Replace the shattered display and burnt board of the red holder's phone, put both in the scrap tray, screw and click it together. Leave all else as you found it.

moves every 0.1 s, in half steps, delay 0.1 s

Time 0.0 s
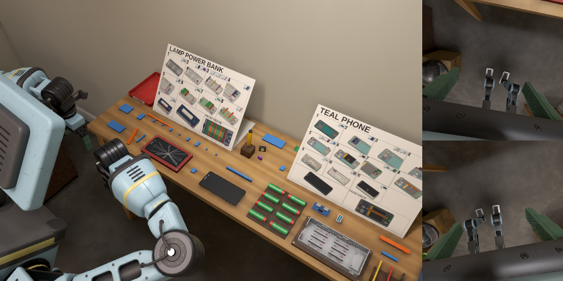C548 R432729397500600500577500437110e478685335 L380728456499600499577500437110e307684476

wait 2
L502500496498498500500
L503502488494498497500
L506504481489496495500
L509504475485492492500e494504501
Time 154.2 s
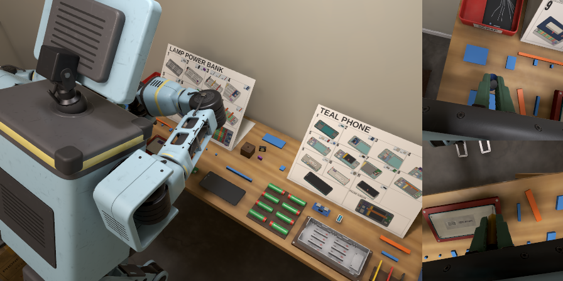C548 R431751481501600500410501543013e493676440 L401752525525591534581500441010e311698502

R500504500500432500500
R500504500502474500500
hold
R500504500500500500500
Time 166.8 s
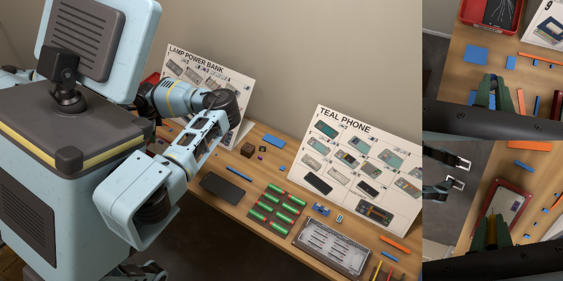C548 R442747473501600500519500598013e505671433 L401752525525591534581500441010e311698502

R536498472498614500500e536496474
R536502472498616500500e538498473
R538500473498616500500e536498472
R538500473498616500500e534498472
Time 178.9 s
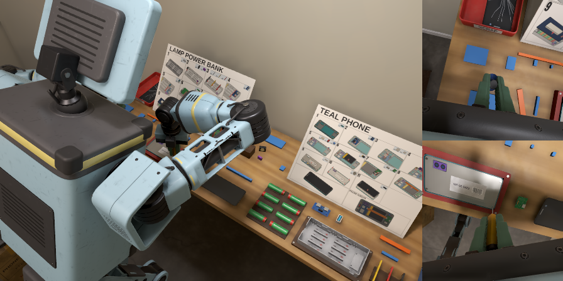C548 R462750459500600499595499468013e522668418 L401752525525591534581500441010e311698502

R500500500500614500500
R500498500500616500500
R500500500498616500500e502508500
R500500502498608500500
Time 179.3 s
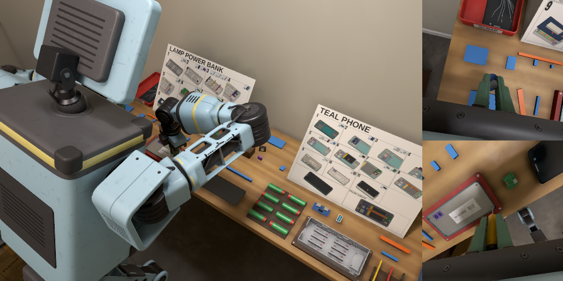C548 R462750459501600500538499408013e522670418 L401752525525591534581500441010e311698502

R500506500500568500500
R500508500502516500500
R500506498500456500500e498496502
R500504500500410500500
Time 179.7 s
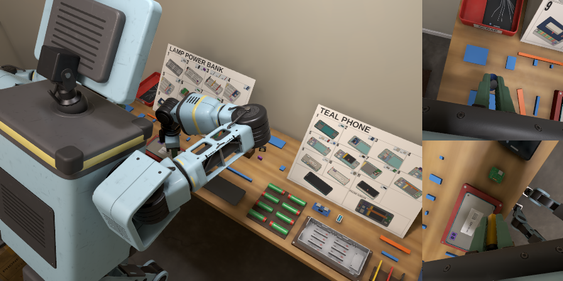C548 R462751459501600500523500403013e523670418 L401752525525590534581500442010e311698502

R500502500500390500500e496490503
R500502498500384498500
R500502498502382498500
R500502498500384500500e498492502
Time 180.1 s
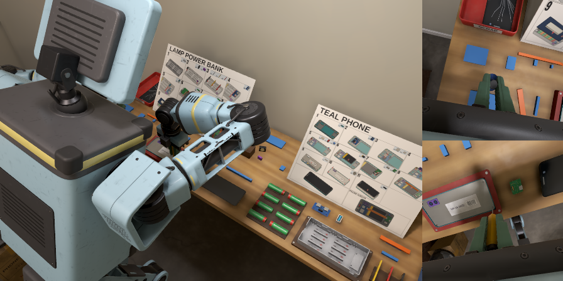C548 R462751459501600500582499443013e522669419 L401752525525590534581500441010e311698502

R500502500500384500500
R500504500500386498500
R502502500500384498500e498492504
R502502500500384500500
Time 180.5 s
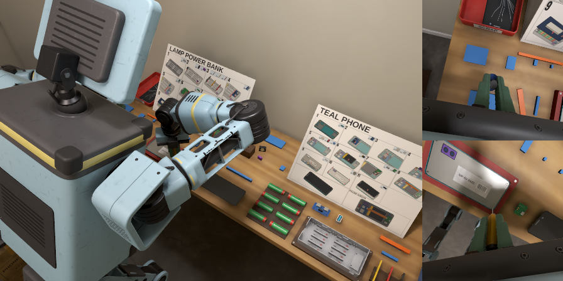C548 R462751459501600500597499525013e522668419 L401752525525591534581500441010e311698502

R502502500500386500500e498492502
R502504500502386498500
R502504500502386498500
R502502500502384498500e496494503
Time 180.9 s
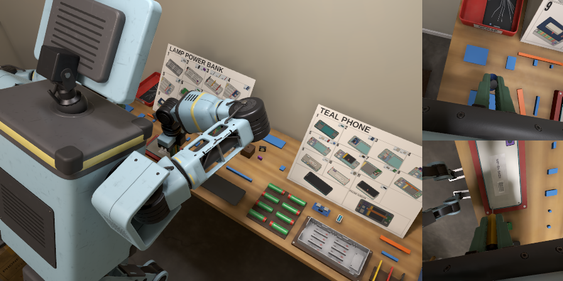C548 R462751459500600500545500589013e521666419 L401752525525590534581500442010e311698502

R502504500500384498500
R502504500500386498500
R502504500502386498500e496494503
R502504502502384498500
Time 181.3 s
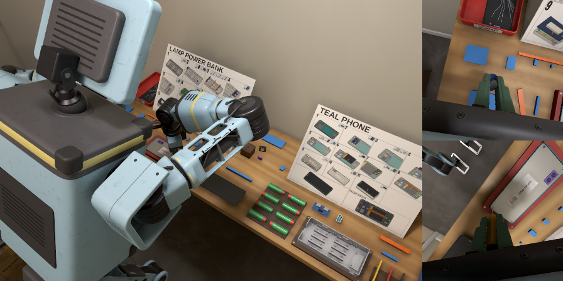C548 R462751459500600500453500588013e521664420 L401752525525591534581500441010e311698502

R500504502502384498500
R500504502502384498500e496496503
R500504502502384498500
R500504502502392500500
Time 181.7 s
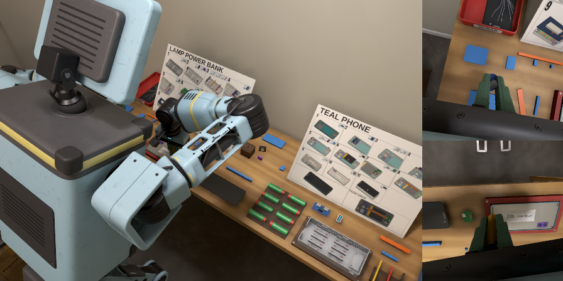C548 R462751459501600500405501532013e520664420 L401752525525590534581500442010e311698502

R500504502500432500500
hold
hold
hold
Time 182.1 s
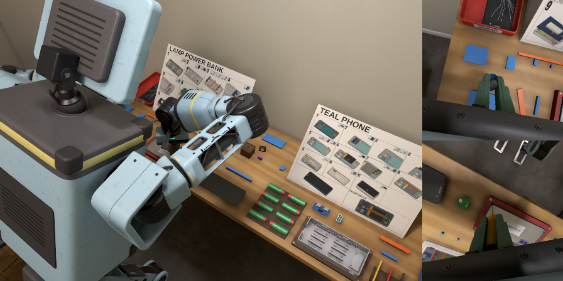C548 R462751459501600499400501491013e520664420 L401752525525591534581500441010e311698502

R500498500
R500494500502508500500
R500494502502548500500e500492498
R502498502500592500500
R502500500498610502500e500500500
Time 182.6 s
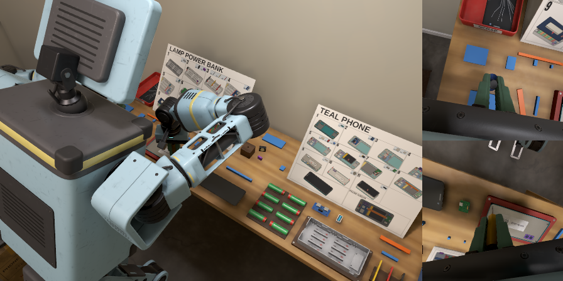C548 R462750459501600500403501526013e520663420 L401752525525590534581500442010e311697502

R500500498498614502500
R500500498498616500500
R500500500500614500500e500502500
R500500500500616500500
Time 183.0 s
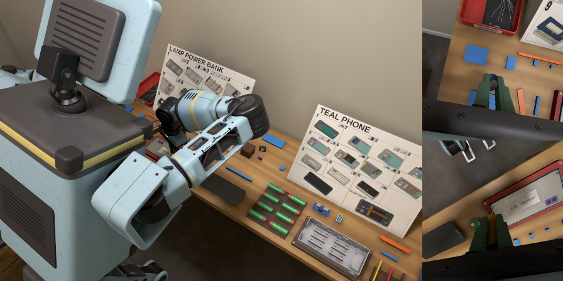C548 R462750459501600499446501584013e521664420 L401752525525591534581500441010e311698502

R500498500498616500500e500502500
R500500498498616502500
R500500500500616502500e502502498
R500502498500614500500
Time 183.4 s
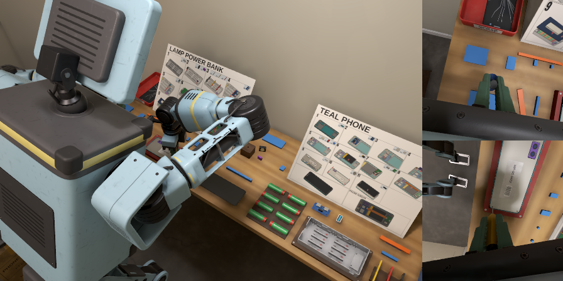C548 R462750459500600500529500596013e521664419 L401752526525590534581500442010e311697502

R498500500498614500500
R498498500498616502500e500504500
R500500500498616502500
R500500500500616500500
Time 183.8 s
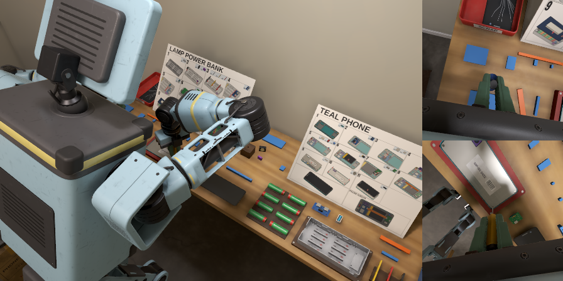C548 R462750459501600499595500531013e521665419 L401752525525591534581500441010e311698502

R500500500500616500500e500504500
R500500500500616500500
R498500500498616502500e500504500
R498500500498614502500
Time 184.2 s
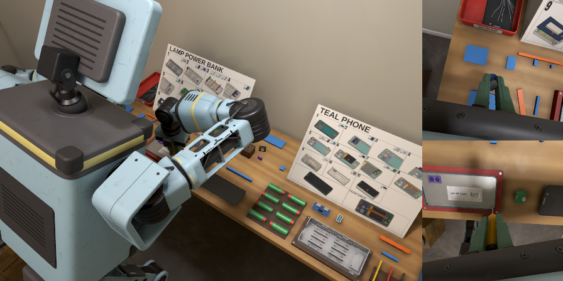C548 R462750459501600500585499448013e522667419 L401752525525591534581500441010e311698502

R500500500500614500500
R500500500500616500500e502506498
R500500500500608502500
R500504502500568500500
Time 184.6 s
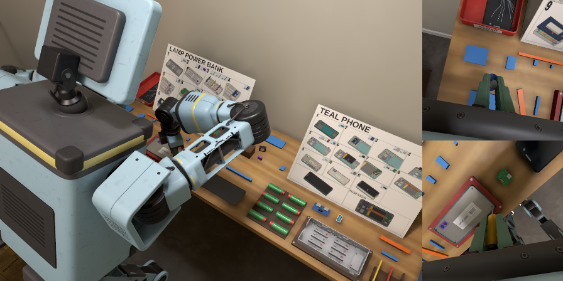C548 R462750459501600500528500404013e522668419 L401752525525591534581500441010e311698502

R500508500500516500500
R500506500500456500500e496496503
R500504500500410500500
R500504498500388498500e496492503
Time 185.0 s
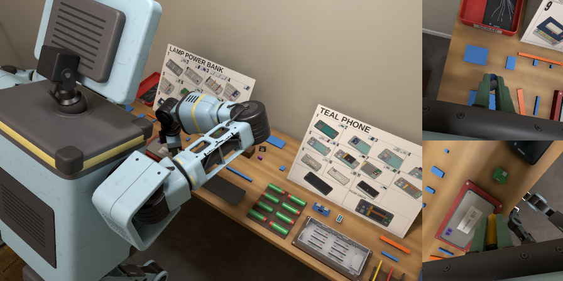C548 R462751459501600500541499409013e522668419 L401752525525590534581500441010e311698502

R500504498502384500500
R500504498500384500500e498492502
R500504498500384500500
R500504498500384498500
